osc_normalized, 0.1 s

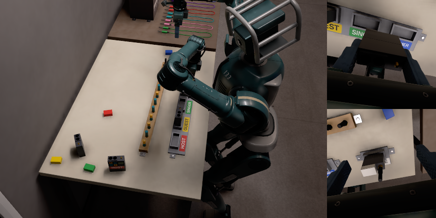R 379 -409 1055, -1 0 -100, 0 -100 0, 110. L 286 -69 1021, 11 -3 -99, 5 -100 4, 65. Base. Camera 217 989 1995, 11 -65 -75, -98 -18 1

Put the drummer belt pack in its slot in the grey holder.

[0.000, 0.000, 0.000, 0.000, 0.000, 0.000, -1.00, 0.006, -0.121, -0.080, -0.003, -0.009, -0.015, -0.01, 0.000, 0.000, 0.000]
